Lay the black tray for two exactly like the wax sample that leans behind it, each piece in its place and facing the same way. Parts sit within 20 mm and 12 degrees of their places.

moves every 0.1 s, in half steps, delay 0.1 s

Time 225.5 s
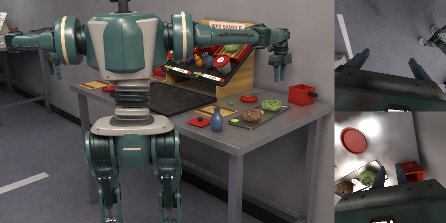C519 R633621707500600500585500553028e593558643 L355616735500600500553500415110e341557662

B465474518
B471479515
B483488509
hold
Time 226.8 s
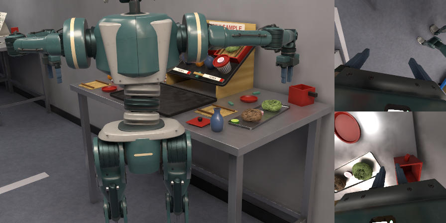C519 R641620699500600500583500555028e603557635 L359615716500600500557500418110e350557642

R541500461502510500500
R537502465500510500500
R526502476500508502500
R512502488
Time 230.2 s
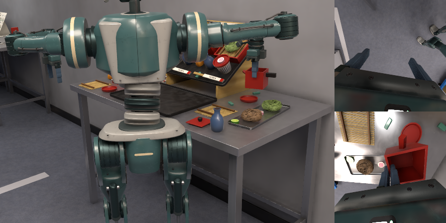C519 R591606680501600501542499591005e607543607 L360615716500600500557500418110e350556642

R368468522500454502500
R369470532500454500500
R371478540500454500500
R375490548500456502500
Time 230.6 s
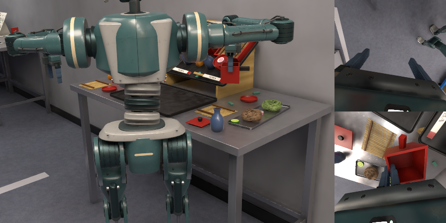C519 R567600685501600501514499599005e607548618 L360615716500600500557500418110e350556642

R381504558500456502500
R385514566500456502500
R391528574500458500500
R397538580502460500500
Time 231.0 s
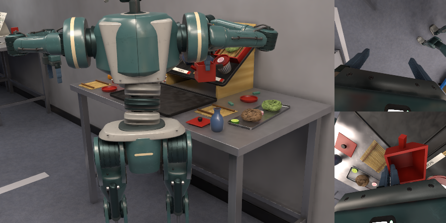C519 R540603699500600500479500598005e595562651 L359615716500600500557500418110e350556642

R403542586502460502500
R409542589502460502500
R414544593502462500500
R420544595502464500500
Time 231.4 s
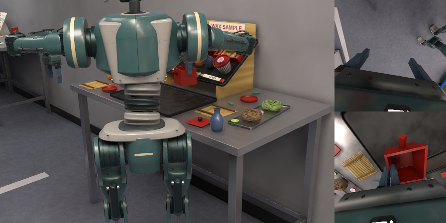C519 R522611715499600499455500589005e582568665 L360615716500600500557500418110e350556642

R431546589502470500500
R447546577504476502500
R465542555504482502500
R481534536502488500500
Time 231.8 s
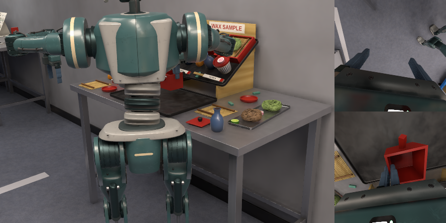C519 R508621733499600500437500578004e560571679 L359615716500600500557500418110e350556642

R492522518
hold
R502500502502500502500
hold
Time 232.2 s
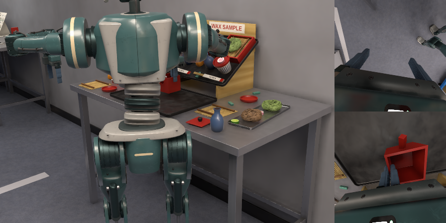C519 R507624735499600500435499576005e557572680 L359615716500600500557500418110e350556642

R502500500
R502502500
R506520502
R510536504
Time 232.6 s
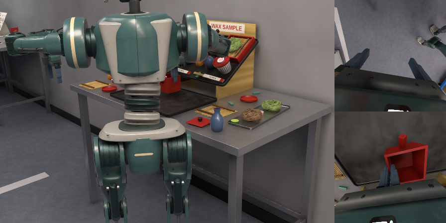C519 R507625736499600500435499576005e558573679 L359615716500600500557500418110e350556642

R508536502
R502522502500500502514
R498510500
hold
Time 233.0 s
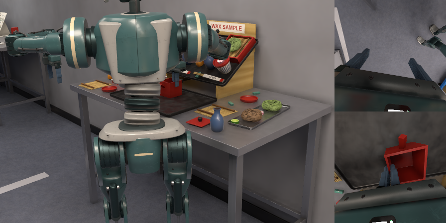C519 R508631736498600500435499576013e558575679 L359615716500600500557500418110e350556642

hold
hold
hold
R502468500
R504438498500502500500
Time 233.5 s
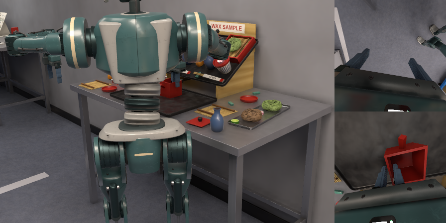C519 R508631736498600500435499576018e558575678 L359615716500600500557500418110e350556642

R514432490500506500500
R530450476498510502496
R553460461494518506500
R575464449492526508500
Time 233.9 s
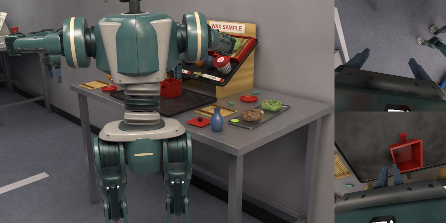C519 R512618733497600500439498579014e563570678 L359615716500600500557500418110e350556642

R591466439492532510500
R599466434492536512500
R605466436492540514500
R609468440492542516500
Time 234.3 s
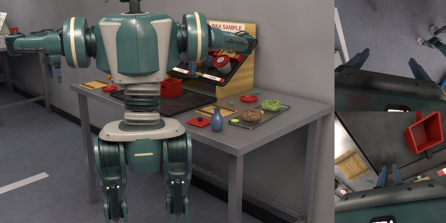C519 R532611720489599497460498591014e581568666 L359615716500600500557500418110e350556642

R611472444494544516500
R611476450494548518500
R615488460496552520500
R620502470498554522500
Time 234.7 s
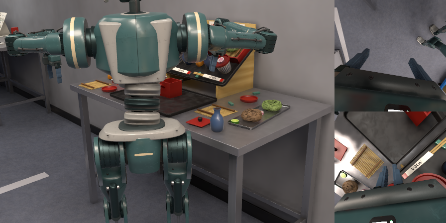C519 R555605709476597499492499600014e598562645 L359615716500600500557500418110e350556642

R620524484500558522500
R618540500504560522500
R614548520506564522500
R611548538510566522500
